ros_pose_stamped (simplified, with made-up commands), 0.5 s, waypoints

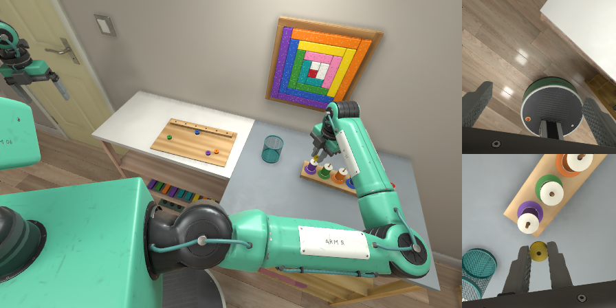R 350 -685 141, 1 1 -100, -97 -25 -1, 21. L 637 238 296, 0 0 -100, 0 -100 0, 110. Base. Camera -77 -271 753, 62 -13 -77, -17 -98 2
right_pose: {position: {x: 0.3498, y: -0.6850, z: 0.1409}, orientation: {x: -0.791, y: 0.612, z: -0.001, w: 0.007}}
right_gripper: {position: 0.0207}
left_pose: {position: {x: 0.6368, y: 0.2376, z: 0.2961}, orientation: {x: -1.000, y: 0.000, z: 0.001, w: 0.000}}
left_gripper: {position: 0.1100}
base: {forward: 0.0000, left: 0.0000, turn_left: 0.000}

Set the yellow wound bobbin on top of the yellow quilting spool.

right_pose: {position: {x: 0.2592, y: -0.8638, z: 0.1409}, orientation: {x: -0.790, y: 0.614, z: -0.003, w: 0.000}}
right_gripper: {position: 0.0169}
left_pose: {position: {x: 0.6369, y: 0.2375, z: 0.2960}, orientation: {x: -1.000, y: 0.000, z: 0.001, w: 0.000}}
